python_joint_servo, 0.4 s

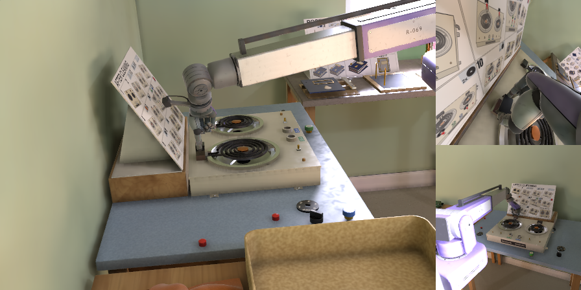R joints -17 83 296 -30 -89 101, 814 139 104, -2 11 -99, 13 -98 -11, 15, tips 15 22 121, 15 72 123, 7 32 70, -8 28 64, -17 31 56. Torso joints 692. Base. Camera 599 1459 662, 11 -91 -39, -99 -9 -8
arm.servo_j([-0.293, 1.449, 0.296, -0.521, -1.550, 1.765])
arm.gripper.move(0.015)
arm.move_thumb(0.015, 0.022, 0.121)
arm.move_index(0.015, 0.072, 0.123)
arm.move_middle(0.007, 0.032, 0.070)
arm.move_ring(-0.008, 0.028, 0.064)
arm.move_little(-0.017, 0.031, 0.056)
torso.move(0.692)
base.move(0.000, 0.000, 0.000)

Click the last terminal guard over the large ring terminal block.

arm.servo_j([-0.294, 1.442, 0.296, -0.523, -1.540, 1.771])
arm.gripper.move(0.000)
arm.move_thumb(0.019, 0.062, 0.103)
arm.move_index(0.023, 0.027, 0.104)
arm.move_ring(-0.008, 0.028, 0.063)
arm.move_little(-0.016, 0.031, 0.057)
